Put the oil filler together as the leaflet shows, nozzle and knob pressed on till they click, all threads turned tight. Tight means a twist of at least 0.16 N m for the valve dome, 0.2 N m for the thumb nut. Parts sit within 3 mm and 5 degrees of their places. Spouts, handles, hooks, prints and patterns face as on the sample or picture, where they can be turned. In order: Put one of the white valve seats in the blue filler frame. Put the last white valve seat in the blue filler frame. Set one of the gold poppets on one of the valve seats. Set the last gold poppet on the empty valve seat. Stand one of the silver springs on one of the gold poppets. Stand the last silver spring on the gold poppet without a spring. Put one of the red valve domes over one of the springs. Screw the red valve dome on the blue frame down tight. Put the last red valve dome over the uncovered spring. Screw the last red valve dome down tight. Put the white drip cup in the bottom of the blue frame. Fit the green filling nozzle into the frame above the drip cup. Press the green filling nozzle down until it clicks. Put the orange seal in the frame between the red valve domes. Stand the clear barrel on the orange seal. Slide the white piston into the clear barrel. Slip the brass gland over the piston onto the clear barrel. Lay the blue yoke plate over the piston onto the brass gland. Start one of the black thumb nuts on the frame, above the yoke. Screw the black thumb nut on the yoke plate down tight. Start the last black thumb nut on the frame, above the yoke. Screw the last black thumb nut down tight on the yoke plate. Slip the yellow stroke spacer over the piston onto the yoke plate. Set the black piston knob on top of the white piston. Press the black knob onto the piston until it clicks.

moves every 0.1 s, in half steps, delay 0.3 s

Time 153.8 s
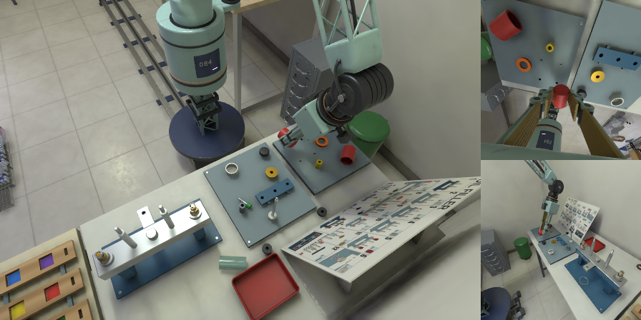C556 R536668384481592534419504442040e511509431

R414462468486490484500
R418464464484492484500
R418466462482492481500
R421468461480492481500
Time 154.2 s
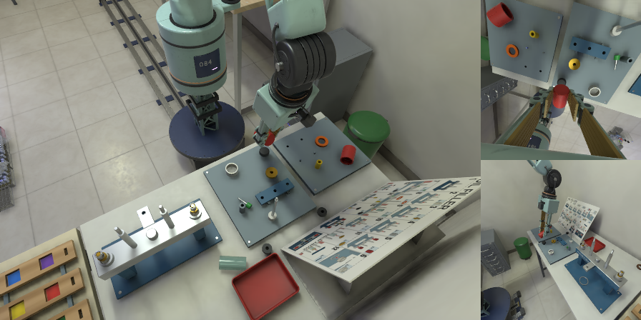C556 R518660379491597524422509437040e496497436

R421468459481492479500
R425468457481490479500
R425470457481490479500
R427472456481492479500
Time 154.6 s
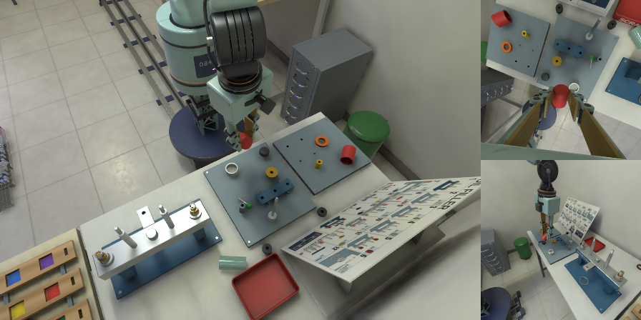C556 R498652369508599509429512430040e473485443

R426472453481492477500
R428474452481490477500
R428474450481490477500
R430474450481492477500
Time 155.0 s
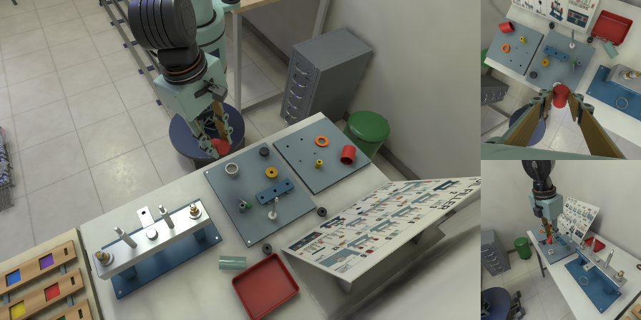C556 R482645359525597497437514424040e457481446

R431476448481492477500
R431476446481492477500
R431476442481492477500
R431476442479492477500
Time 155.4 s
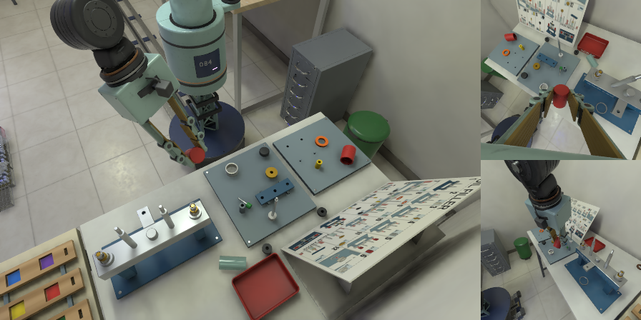C556 R466640348542590487445513417040e441483445

R434478440479492477500
R434480436481492477500
R432482434483494477500
R433482430481494477500
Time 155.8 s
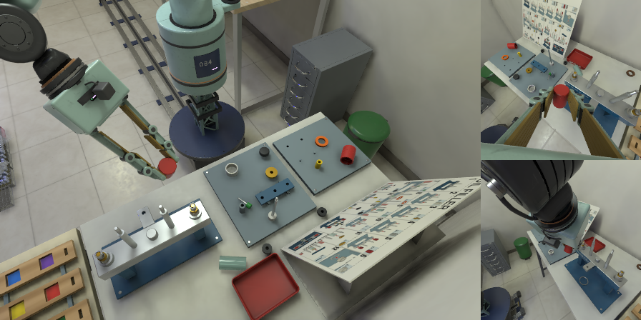C556 R451634335557579479453510412040e425489439

R436482426481494477500
R438486421483496479500
R443490419485496480500
R451494420486496482500
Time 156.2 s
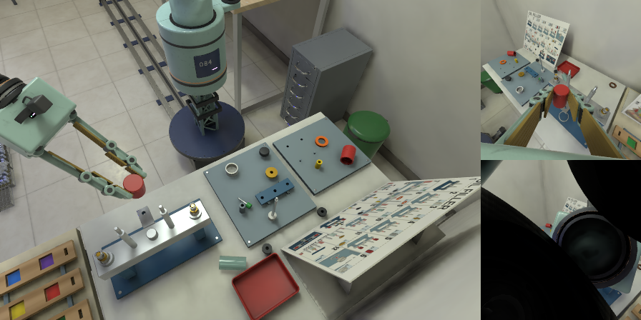C556 R436630320570566474461506408040e410502429

R458500422486498484500
R474508428489500488500
R485516437491502491500
R498524455493502493500
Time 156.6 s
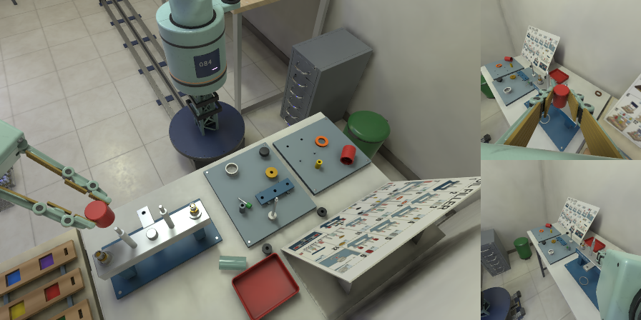C556 R425628305578557474466503406040e401515421

R504528474
R508524489
R506518499
R504508501500502500500
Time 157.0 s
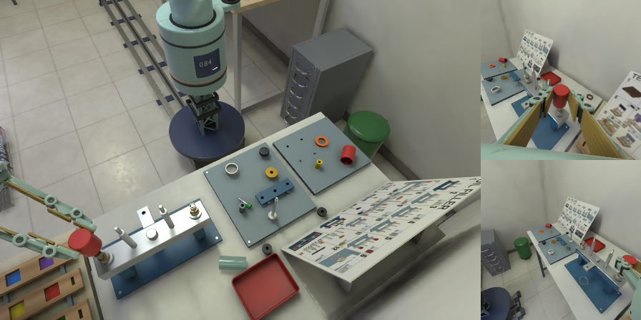C556 R422632292582550471467500406040e395532411

hold
hold
hold
R500500500
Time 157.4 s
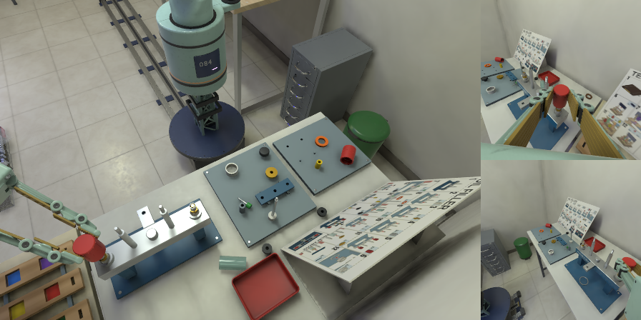C556 R423635292581550470465500406040e395533411

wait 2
R500502500
R500506498
R500508498
R500510500
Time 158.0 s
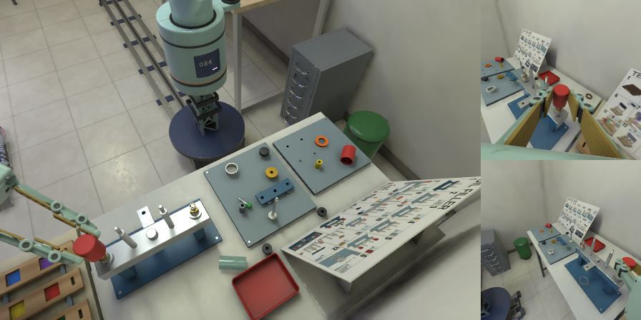C556 R423635292581550470466500406040e395533410

R500510500
R500512500
R500512500502500500500
R500512500
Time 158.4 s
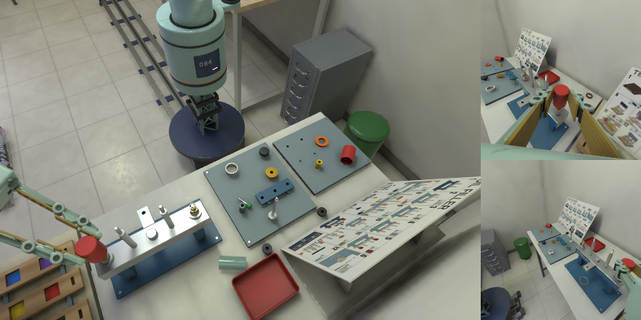C556 R423637292581550470466500406040e395534410

R500512500
R500510500
R500510500
R500510500
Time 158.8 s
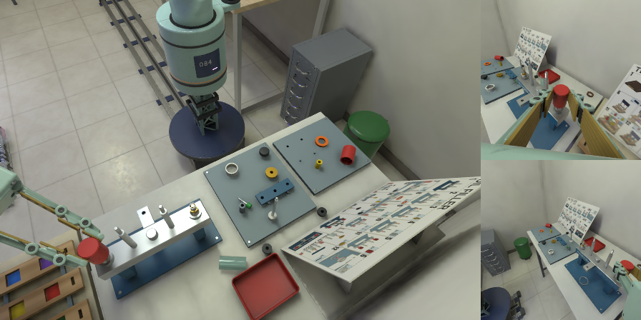C556 R423640292581550471466501406040e394536409

R500512500
R500510500
R500510500
R500510500
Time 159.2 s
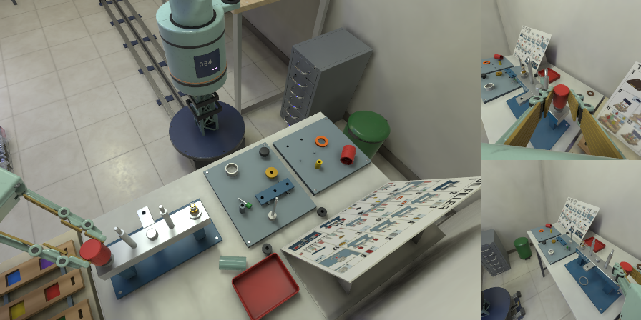C556 R423642292581550471466501406040e394537408

R500512500
R500512500
R500512500
R500512500
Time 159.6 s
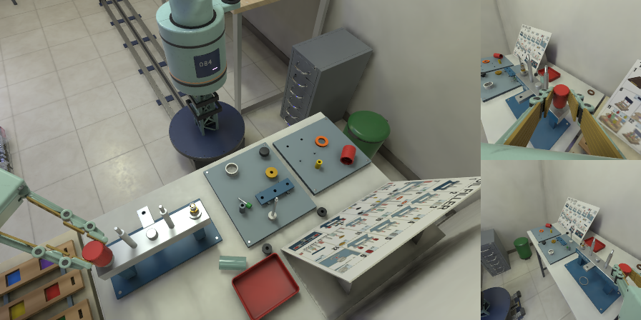C556 R423644292581550471466501406040e394538408

R500512500
R500512500
R500510500
hold
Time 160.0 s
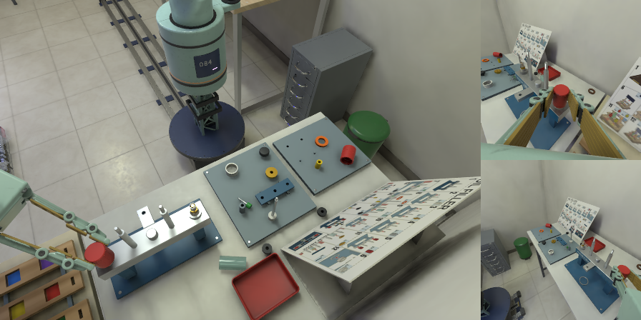C556 R423647292581550471466501406040e394540407

R500504500
hold
hold
R500500500
hold
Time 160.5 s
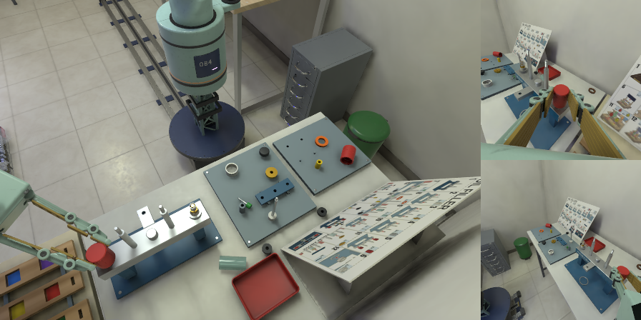C556 R423648292582550471466501406040e393540407

hold
hold
R500500500500500500510
R500500500500500500507
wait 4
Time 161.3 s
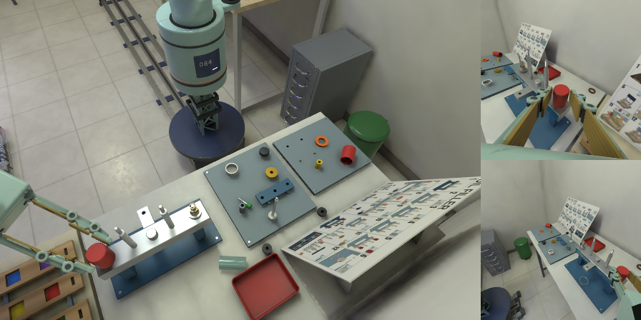C556 R423648292582550471466501406047e393540407

R500502500502500502500
R500502500501500506500
R500500500503500510500
R500496500506500515500
R500494500509500523500
